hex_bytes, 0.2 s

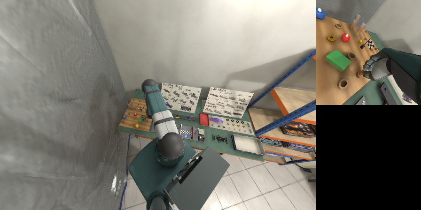R -103 998 590, 1 100 4, -32 -4 95, 6, tips 16 37 124, 24 59 125, 6 57 125. Base. Camera 1053, 0 81 59, 100 0 0

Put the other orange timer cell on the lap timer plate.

7FE801782800800800FFF800800800800800800800800800800800800
